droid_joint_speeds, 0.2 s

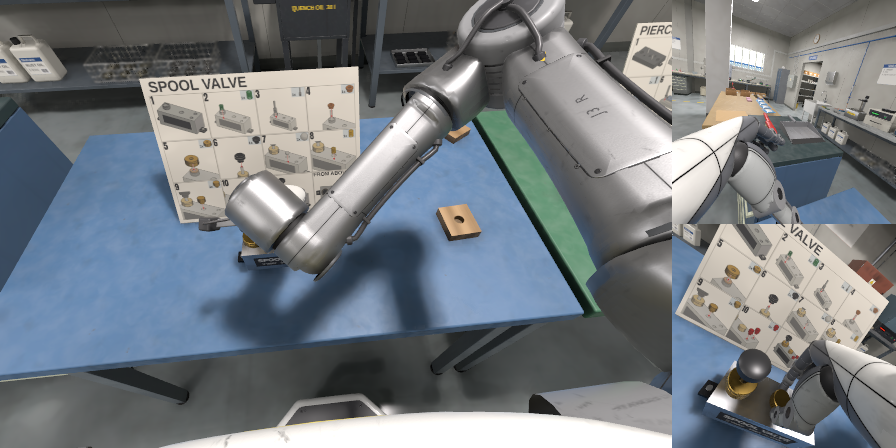R joints 92 24 -103 130 47 -92 141, 476 60 79, -1 1 -100, 99 -15 -1, 12, tips 15 29 134, 18 67 135, 7 48 70, -11 45 62. L joints -29 81 58 144 -135 98 -57, 412 515 330, 75 6 -66, -7 -98 -18, 104, tips 9 10 133, 25 -112 135, 6 -113 135, -11 -113 131. Torso joints 739. Base. Head -6 54. Camera 126 -4 578, 58 -6 -81, -10 -100 0

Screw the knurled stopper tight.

[0.02, -0.39, 0.42, -0.46, 1.29, -0.77, 1.42, 1.00, 0.000, 0.000, 0.000, 0.000, 0.000, 0.000, 0.000, 0.005, -0.010, 0.000, 0.000, 0.000, 0.02, 0.02, 0.04, -0.01, 0.05, 0.03, -0.01, 0.00, 0.000, 0.000, 0.000, 0.000, 0.000, 0.000, 0.000, 0.000, 0.000, 0.000, 0.000, 0.000, -0.016, 0.000, 0.000, 0.00, 0.00, 0.00]
